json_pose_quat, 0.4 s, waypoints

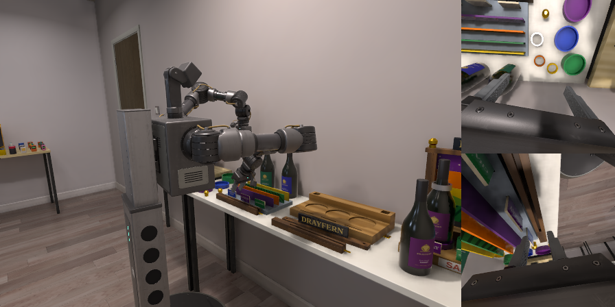R 367 70 92, -10 57 -82, -98 -17 0, 36. L 557 301 261, 0 0 -100, 0 100 0, 110. Base. Camera -308 -1114 542, 47 86 -19, 87 -49 -4
{"right": {"position": [0.367, 0.070, 0.092], "rotation": [0.194, -0.731, 0.613, 0.230], "gripper": 0.036}, "left": {"position": [0.557, 0.301, 0.261], "rotation": [0.001, 0.000, -1.000, 0.000], "gripper": 0.110}, "base": [0.000, 0.000, 0.000]}

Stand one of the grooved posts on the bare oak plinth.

{"right": {"position": [0.364, 0.070, 0.035], "rotation": [0.191, -0.732, 0.613, 0.228]}, "left": {"rotation": [0.000, 0.000, -1.000, 0.000]}}
